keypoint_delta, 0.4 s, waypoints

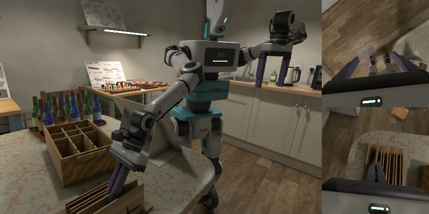R -138 434 459, -34 86 -37, -73 0 68, 4. L 477 121 813, 0 100 0, -92 0 -40, 128. Base. Camera 1250, 1 28 96, 100 -4 0

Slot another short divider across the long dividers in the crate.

R494427509498500503504500497 B500500500
